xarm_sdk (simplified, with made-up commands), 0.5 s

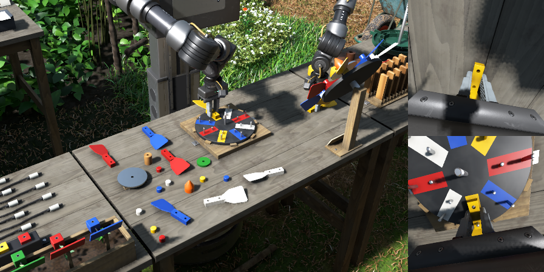R 259 -11 44, 0 0 -100, 12 -99 0, 19. L 383 396 14, 0 0 -100, -99 -10 0, 19. Base. Camera 1664 -814 1119, -71 38 -59, 48 88 0
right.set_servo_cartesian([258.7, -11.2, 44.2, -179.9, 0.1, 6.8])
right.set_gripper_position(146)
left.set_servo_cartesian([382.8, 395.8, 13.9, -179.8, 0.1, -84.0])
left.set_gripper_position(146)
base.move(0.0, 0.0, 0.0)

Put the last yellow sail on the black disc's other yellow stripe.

right.set_servo_cartesian([259.1, -11.7, 46.8, -180.0, 0.0, 6.8])
right.set_gripper_position(254)
left.set_servo_cartesian([382.8, 396.2, 17.6, -179.8, 0.1, -84.0])
left.set_gripper_position(0)
